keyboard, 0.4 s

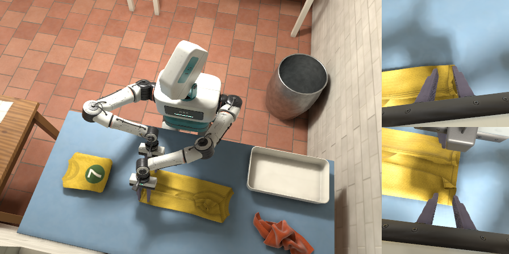R -204 1512 417, -9 90 -43, -98 0 19, 38. L -236 1513 259, -8 91 -41, -98 0 19, 38. Base. Camera 1536, 1 91 41, 100 -1 0

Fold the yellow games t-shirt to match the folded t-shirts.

R> f2 s1 L> a1 f3 s2
